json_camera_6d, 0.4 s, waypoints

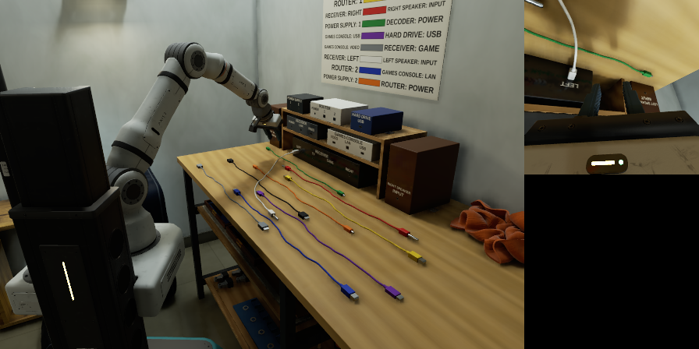R 52 -158 1503, 32 58 75, -86 -16 49, 34. Base. Camera 491, -3 -93 -36
{"arm": {"position": [0.052, -0.158, 1.503], "rotation": [-0.407, 0.800, -0.442, -0.855, -0.164, 0.492], "gripper": 0.034}, "base": [0.000, 0.000, 0.000]}

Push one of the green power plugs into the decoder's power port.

{"arm": {"position": [0.019, -0.171, 1.588], "rotation": [-0.045, 0.831, -0.554, -0.996, 0.002, 0.084], "gripper": 0.034}, "base": [0.000, 0.000, 0.000]}
